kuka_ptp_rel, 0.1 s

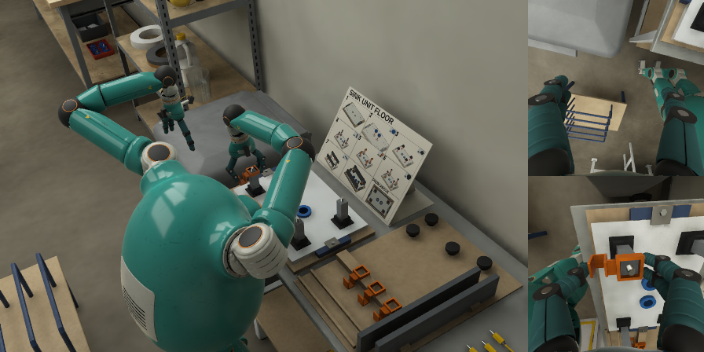R joints 117 -2 -76 69 -83 87 -75, 330 231 984, 7 -1 -100, 98 -18 7, 69, tips 0 -44 146, 12 42 147, -12 42 147. L joints 101 135 -78 131 -66 93 -71, 221 454 1076, 0 0 -100, 0 -100 0, 126, tips 0 75 145, 12 -74 147, -12 -74 147. Torso joints 472. Base. Camera -445 -988 2158, 44 63 -64, 77 -63 -9

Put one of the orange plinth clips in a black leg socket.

R: PTP_REL {A1 -0.39, A2 -0.15, A3 -0.38, A4 0.05, A5 -0.28, A6 -0.38, A7 0.08}
R: GRIP(53.9)
